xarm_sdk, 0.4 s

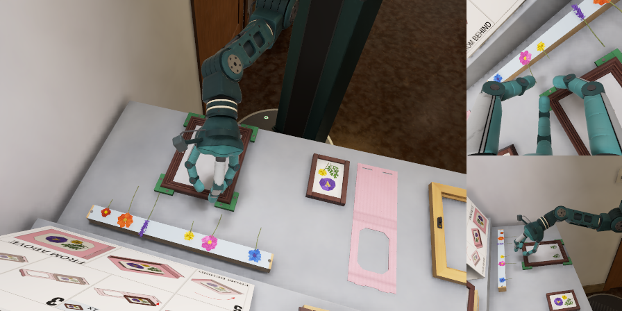R 557 280 92, 43 30 -85, -38 -79 -48, 32, tips 0 -24 153, 21 12 152, -21 12 152. Base. Camera 720 562 714, -34 -43 -84, -79 61 0
arm.set_servo_cartesian([556.7, 280.3, 91.7, -150.5, -13.0, -33.2])
arm.set_gripper_position(182)
arm.move_thumb(0.0, -24.4, 152.7)
arm.move_index(20.8, 12.0, 152.3)
arm.move_middle(-20.8, 12.0, 152.4)
base.move(0.0, 0.0, 0.0)

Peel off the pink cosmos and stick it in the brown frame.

arm.set_servo_cartesian([561.0, 306.9, 91.5, -150.6, -13.1, -30.5])
arm.set_gripper_position(185)
arm.move_thumb(0.0, -23.9, 152.7)
arm.move_index(21.0, 12.4, 152.4)
arm.move_middle(-21.0, 12.4, 152.5)
base.move(-16.7, 0.3, -2.2)
